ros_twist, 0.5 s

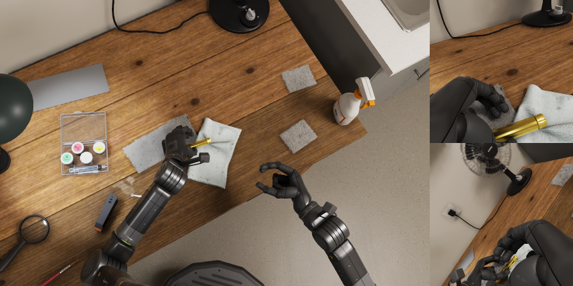R 427 46 211, -2 99 -12, 98 0 -21, 34, tips 15 22 124, 24 71 125, 7 71 125, -10 41 66, -21 39 60. L 522 262 24, 35 -35 -87, -80 -59 -9, 36, tips 15 -21 124, 24 -72 125, 7 -72 125, -10 -40 66, -22 -39 60. Camera 78 187 1426, 32 0 -95, 27 -96 8

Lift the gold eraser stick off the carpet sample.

right_twist: {linear: {x: 0.000, y: 0.000, z: 0.000}, angular: {x: 0.00, y: 0.00, z: 0.00}}
right_gripper: {position: 0.034}
right_thumb: {thumb_x: 0.000, thumb_y: 0.000, thumb_z: 0.000}
right_index: {index_x: 0.000, index_y: 0.000, index_z: 0.000}
right_middle: {middle_x: 0.000, middle_y: 0.000, middle_z: 0.000}
right_ring: {ring_x: 0.000, ring_y: 0.000, ring_z: 0.000}
right_little: {little_x: 0.000, little_y: 0.000, little_z: 0.000}
left_twist: {linear: {x: 0.018, y: 0.012, z: 0.011}, angular: {x: 0.00, y: 0.00, z: 0.00}}
left_gripper: {position: 0.036}
left_thumb: {thumb_x: 0.000, thumb_y: 0.000, thumb_z: 0.000}
left_index: {index_x: 0.000, index_y: 0.000, index_z: 0.000}
left_middle: {middle_x: 0.000, middle_y: 0.000, middle_z: 0.000}
left_ring: {ring_x: 0.000, ring_y: 0.000, ring_z: 0.000}
left_little: {little_x: 0.000, little_y: 0.000, little_z: 0.000}
